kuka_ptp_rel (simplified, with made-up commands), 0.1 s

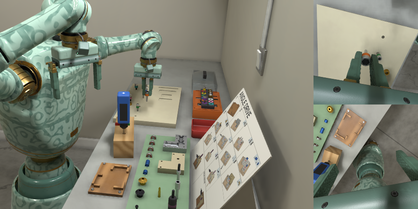R joints 154 64 -99 112 -118 152 -157, 378 -316 312, 1 0 -100, -53 -84 0, 110. L joints 109 47 -82 125 142 -121 40, 417 178 127, -1 0 -100, -99 -17 1, 16. Torso joints 225. Base. Camera 807 -1031 631, -25 88 -40, 96 29 4

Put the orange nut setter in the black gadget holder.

R: PTP_REL {A1 -0.12, A2 -0.01, A3 0.05, A4 0.03, A5 0.02, A6 -0.07, A7 0.09}
L: PTP_REL {A1 -1.31, A2 0.70, A3 1.43, A4 -4.12, A5 0.09, A6 -2.27, A7 -3.24}
L: GRIP(0.0)
